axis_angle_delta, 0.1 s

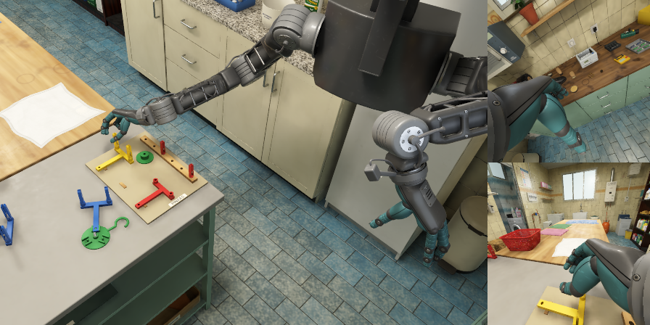R 339 -733 115, 53 -36 -77, -34 -92 20, 27, tips 15 26 124, 24 68 125, 7 68 125, -10 40 67. L 590 191 468, 5 -9 -99, -24 -97 7, 96, tips 15 12 123, 21 -106 124, 4 -106 125, -13 -107 122. Base. Camera 1172 71 1149, -65 -25 -72, -43 90 8

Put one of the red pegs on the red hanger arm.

right position: -2.0 2.9 0.4; rotation: 0.65 -0.76 0.00 2.5; gripper: 2.7; thumb: 0.0 0.0 0.0; index: 0.0 -0.1 0.0; middle: 0.0 0.0 0.0; ring: 0.0 0.0 0.0
left position: 0.0 0.0 0.0
